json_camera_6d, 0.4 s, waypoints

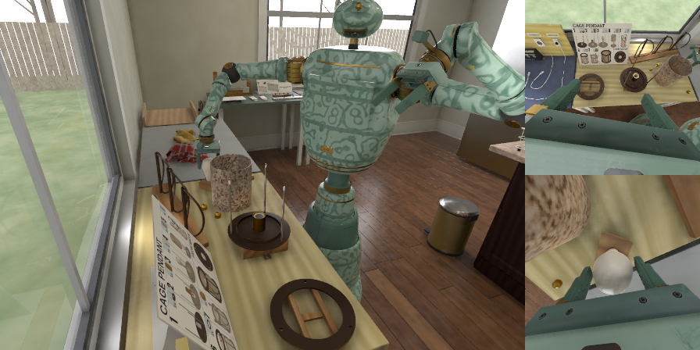R -250 -41 1376, -2 89 45, -100 2 -7, 75. L 309 -175 728, -73 66 17, -11 -36 93, 110. Base. Camera 698, 2 -89 -45
{"right": {"position": [-0.250, -0.041, 1.376], "rotation": [0.071, 0.451, -0.890, -0.997, 0.018, -0.070], "gripper": 0.075}, "left": {"position": [0.309, -0.175, 0.728], "rotation": [-0.672, -0.663, -0.331, -0.106, -0.355, 0.929], "gripper": 0.110}, "base": [0.000, 0.000, 0.000]}

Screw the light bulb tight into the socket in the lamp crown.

{"right": {"position": [-0.249, -0.042, 1.377], "rotation": [0.071, 0.451, -0.890, -0.997, 0.018, -0.071], "gripper": 0.069}, "left": {"position": [0.309, -0.175, 0.728], "rotation": [-0.672, -0.663, -0.331, -0.106, -0.355, 0.929], "gripper": 0.110}, "base": [0.000, 0.000, 0.000]}
